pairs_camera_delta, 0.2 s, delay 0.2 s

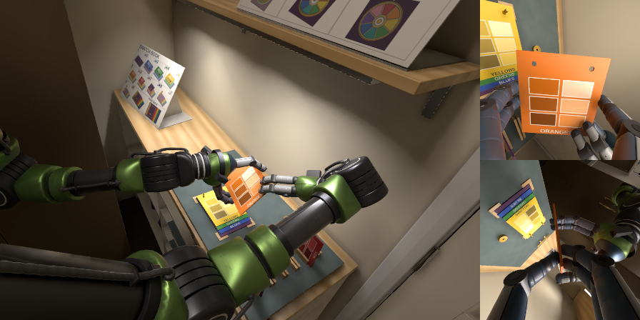R 66 70 640, -83 1 55, -52 -37 -77, 0, tips 0 -7 145, 12 7 146, -12 7 146. L 13 62 682, 59 37 72, 71 -66 -24, 107, tips 0 62 145, 12 -62 147, -12 -61 147. Camera 1527, 11 -79 -61

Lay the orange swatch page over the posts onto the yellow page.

R: position x=+0 y=+0 z=+0 thumb thumb_x=+0 thumb_y=+20 thumb_z=-10 index index_x=+0 index_y=-18 index_z=-9 middle middle_x=+0 middle_y=-19 middle_z=-10 | L: position x=+0 y=+0 z=+0 grip=-17 thumb thumb_x=+0 thumb_y=-16 thumb_z=+2 index index_x=+0 index_y=+10 index_z=+2 middle middle_x=+0 middle_y=+11 middle_z=+2
